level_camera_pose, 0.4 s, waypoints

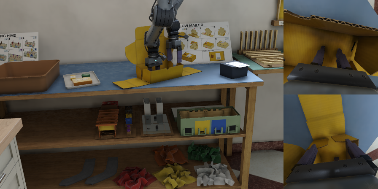R 183 438 1801, 3 100 -5, 50 -6 -86, 93. L 51 517 1708, 0 100 0, -86 0 -50, 40. Base. Camera 1392, -2 34 94, 100 5 0
R546609700503600495550494414093 L513629677500600500414500450040 B500500500

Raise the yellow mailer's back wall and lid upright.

R546612701500600500550500414071 L513631677500600500414500450040
